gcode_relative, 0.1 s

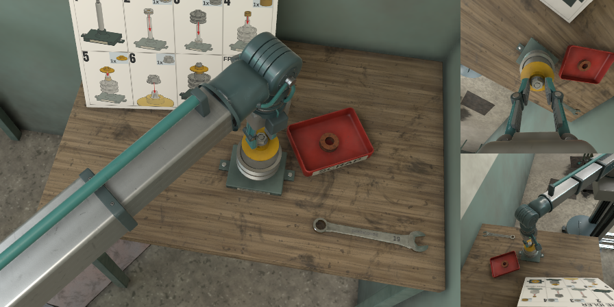R 536 635 170, 0 0 -100, 77 63 0, 29. Base. Camera 548 203 1008, -7 42 -91, 99 17 0

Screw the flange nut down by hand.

G91 G1 X0.0 Y0.0 Z0.0 A0.0 B0.0 C11.5 S28.6
